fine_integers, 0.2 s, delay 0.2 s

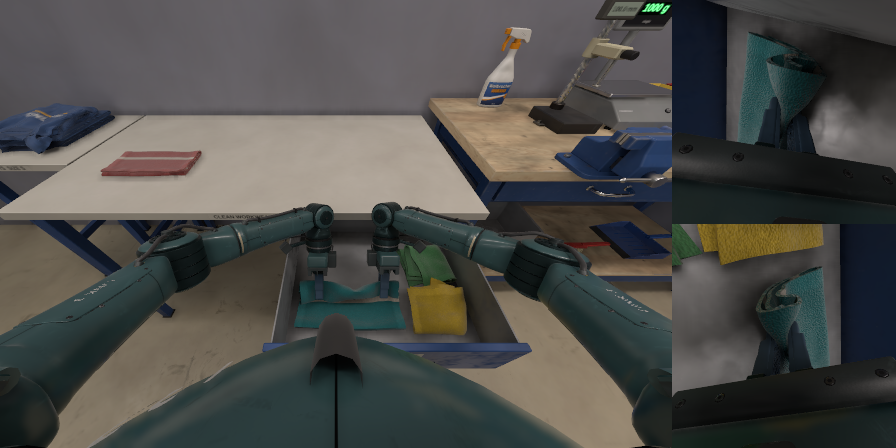R 399 -125 701, -56 1 -83, -83 0 56, 10. L 397 44 698, -56 0 -83, 83 -1 -56, 9. Base. Head 0 46. Camera 110 0 1256, 70 0 -72, 0 -100 0
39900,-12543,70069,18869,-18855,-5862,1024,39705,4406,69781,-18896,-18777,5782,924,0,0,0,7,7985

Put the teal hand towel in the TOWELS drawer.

39870,-12529,70088,18878,-18858,-5855,2624,39802,4413,69785,-18901,-18776,5777,2624,0,16,0,-9,7985
